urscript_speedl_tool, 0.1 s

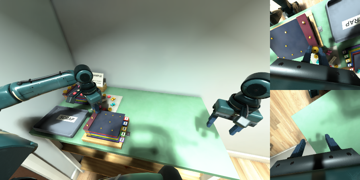R 345 371 233, 0 100 1, -90 0 44, 68. L -205 405 360, 0 100 0, -70 0 72, 22. Base. Camera 1309, 0 61 79, 100 0 0

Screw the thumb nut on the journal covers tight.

speedl(in_tool([0.000, 0.000, 0.000, 0.00, 0.00, 0.00]), a=5) # right
rq_move(98) # right
speedl(in_tool([0.000, 0.000, 0.000, 0.00, 0.00, 0.00]), a=5) # left
rq_move(168) # left
set_base([0.000, 0.000, 0.00])
